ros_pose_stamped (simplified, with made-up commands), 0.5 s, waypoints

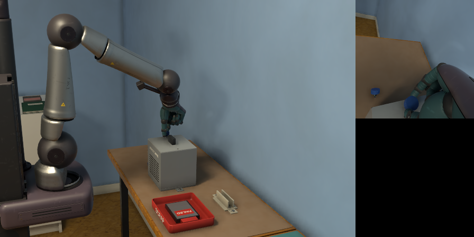R 446 117 1004, -13 6 -99, 62 78 -3, 10, tips 14 29 124, 15 63 125, 7 45 63, -10 43 56, -22 42 51. Camera -39 -1246 1493, 35 89 -29, 93 -36 1
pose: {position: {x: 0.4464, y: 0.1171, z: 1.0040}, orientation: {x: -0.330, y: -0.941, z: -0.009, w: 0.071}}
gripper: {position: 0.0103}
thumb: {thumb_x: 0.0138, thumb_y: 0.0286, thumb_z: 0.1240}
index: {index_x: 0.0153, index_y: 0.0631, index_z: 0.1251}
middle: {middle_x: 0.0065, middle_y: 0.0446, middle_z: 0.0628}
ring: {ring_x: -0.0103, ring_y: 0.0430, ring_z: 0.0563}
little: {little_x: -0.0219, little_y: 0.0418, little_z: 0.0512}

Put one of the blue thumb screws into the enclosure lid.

pose: {position: {x: 0.4468, y: 0.1151, z: 1.0039}, orientation: {x: -0.667, y: -0.742, z: -0.040, w: 0.057}}
gripper: {position: 0.0000}
thumb: {thumb_x: 0.0160, thumb_y: 0.0395, thumb_z: 0.1212}
index: {index_x: 0.0171, index_y: 0.0525, index_z: 0.1219}
middle: {middle_x: 0.0065, middle_y: 0.0447, middle_z: 0.0628}
ring: {ring_x: -0.0106, ring_y: 0.0425, ring_z: 0.0558}
little: {little_x: -0.0215, little_y: 0.0419, little_z: 0.0513}
